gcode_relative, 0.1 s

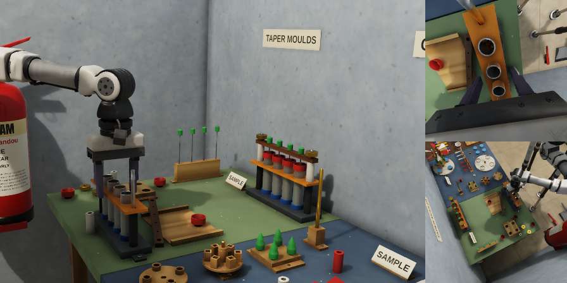R 563 -83 904, -1 0 -100, -85 52 1, 62. Base. Camera -181 -710 1237, 86 46 -23, 48 -88 3

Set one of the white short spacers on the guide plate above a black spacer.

G91 G1 X0.8 Y0.6 Z14.0 A0.0 B0.0 C0.0 S38.3
